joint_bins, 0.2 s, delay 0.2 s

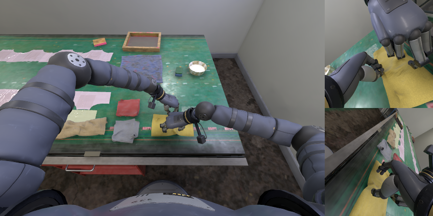R joints 47 43 -78 111 65 -46 -31, 413 -50 896, 17 2 -99, -1 100 2, 55, tips 14 12 124, 24 81 125, 6 81 125, -10 40 66, -22 39 60. L joints 88 5 -136 66 -13 31 98, 516 -47 878, -9 -2 -100, 3 100 -2, 0, tips 16 -44 124, 24 -52 126, 6 -50 125, -9 -41 60, -21 -40 55. Torso joints 799. Base. Head 0 55. Camera 122 0 1500, 57 0 -82, 0 -100 0

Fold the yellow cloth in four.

129 129 128 126 134 128 124 146 128 128 128 128 128 128 128 128 128 128 128 128 128 128 128 128 128 128 128 128 128 128 0 128 128 128 128 127 128 128 128 128 128 128 128 128 128 128 128 128 128 128 128 128
